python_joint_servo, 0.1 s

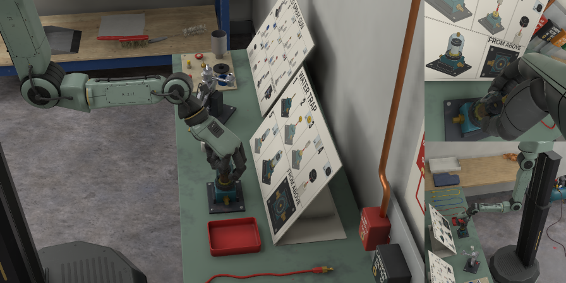R joints 16 -1 95 -20 -64 35, 537 -182 112, -1 0 -100, 68 -73 0, 41, tips 20 26 148, 31 85 150, 9 85 149, -13 52 67. Torso joints 825. Camera 261 -1350 1226, 16 75 -65, 97 -23 -3
arm.servo_j([0.282, -0.012, 1.664, -0.356, -1.111, 0.606])
arm.gripper.move(0.041)
arm.move_thumb(0.020, 0.026, 0.148)
arm.move_index(0.031, 0.085, 0.150)
arm.move_middle(0.009, 0.085, 0.149)
arm.move_ring(-0.013, 0.052, 0.067)
torso.move(0.825)

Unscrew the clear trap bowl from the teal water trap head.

arm.servo_j([0.356, -0.031, 1.687, -0.171, -1.033, 0.287])
arm.gripper.move(0.026)
arm.move_thumb(0.021, 0.046, 0.143)
arm.move_index(0.030, 0.074, 0.147)
arm.move_middle(0.008, 0.076, 0.147)
